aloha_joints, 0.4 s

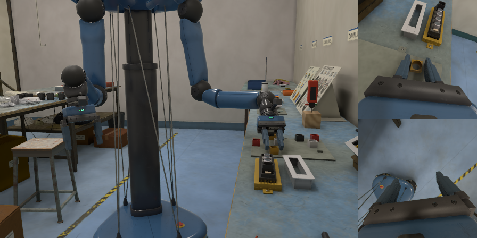R joints 10 0 115 8 -103 147, 463 -254 68, 21 9 -97, 42 -91 1, 94. L joints 37 3 89 47 -65 114, 548 385 29, 76 -26 -60, -32 -95 0, 38. Torso joints 651. Base. Camera 1495 -169 330, -96 22 -19, 23 97 -2
[0.650, 0.057, 1.550, 0.826, -1.134, 1.986, 0.41, 0.174, -0.001, 2.003, 0.132, -1.802, 2.573, 1.00, 0.651, 0.000, 0.000, 0.000]

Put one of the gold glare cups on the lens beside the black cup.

[0.652, 0.055, 1.550, 0.827, -1.134, 1.983, 0.26, 0.174, -0.001, 2.004, 0.132, -1.802, 2.573, 1.00, 0.651, 0.000, 0.000, 0.000]
